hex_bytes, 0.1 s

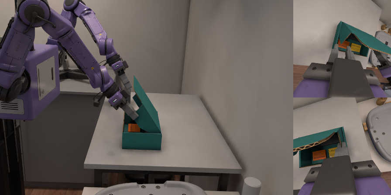R -24 455 1081, 68 73 2, 0 3 -100, 2. L -64 407 1317, 53 83 -18, 11 -28 -95, 26. Base. Camera 603, 2 33 94, 100 -6 0

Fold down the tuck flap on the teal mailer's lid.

800800800800800800FF58307D67C772270E733B0D800800800
